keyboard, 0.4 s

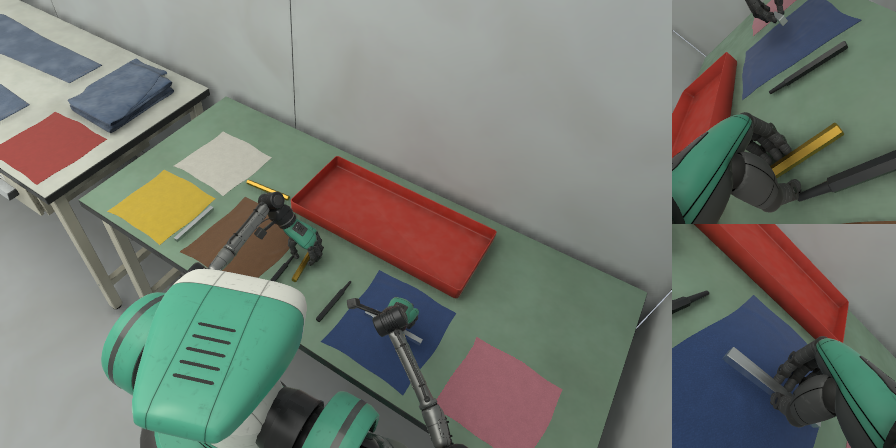R 184 1211 694, 0 100 1, 45 -1 89, 8, tips 16 37 124, 23 59 125, 4 60 125, -12 57 121, -28 56 109. L -67 1258 948, 1 100 -1, -91 1 41, 33, tips 15 -23 124, 21 -71 125, 4 -71 126, -12 -71 122, -28 -74 109. Base. Camera 1274, 2 76 65, 100 -3 0

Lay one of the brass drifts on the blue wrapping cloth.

R> a14 f5 w2 e6 x8 index 0 2 2 L> s1
